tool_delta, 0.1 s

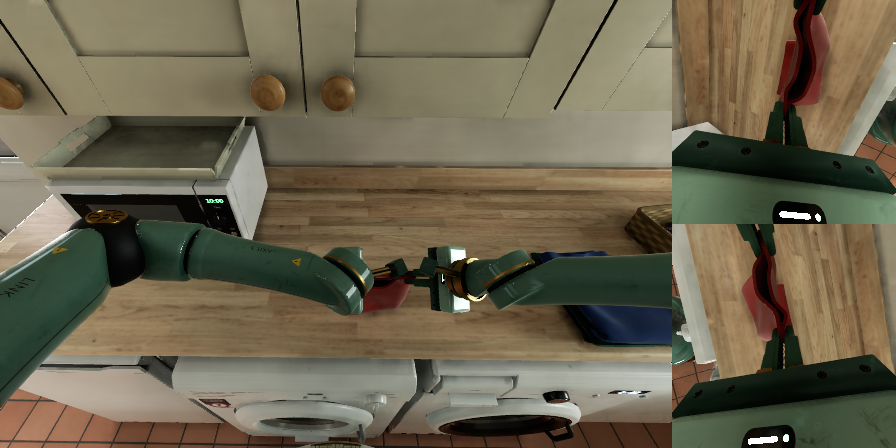R 157 496 326, -45 74 51, 0 -57 82, 5. L 38 500 326, 16 82 55, -1 56 -83, 5. Base. Head 0 46. Camera 1582, 0 72 70, 100 0 0

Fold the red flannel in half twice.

R498478505497500499495 L499522505503500500495 B500500500
